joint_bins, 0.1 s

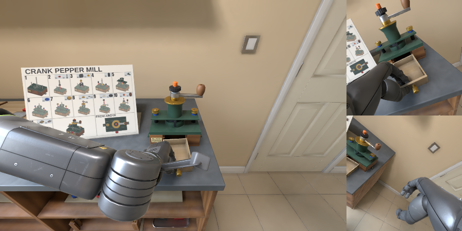R joints 159 62 -84 99 -78 110 -140, 403 -321 303, 0 0 -100, 100 1 0, 36, tips 15 21 124, 23 72 125, 6 72 126, -10 40 66, -21 39 60. L joints 130 27 -101 131 58 -81 121, 464 5 28, 19 -25 -95, -98 -10 -17, 0, tips 16 -39 124, 24 -54 126, 6 -54 125, -10 -43 55, -22 -42 51. Torso joints 130. Base. Head 0 17. Camera 218 -2 363, 85 0 -52, 0 -100 0

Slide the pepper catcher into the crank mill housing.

128 128 128 128 128 128 128 94 128 128 128 128 128 128 128 128 128 128 128 128 128 128 128 128 128 128 127 128 128 127 0 128 128 128 128 128 128 128 128 128 128 128 128 128 128 128 128 128 128 128 128 128
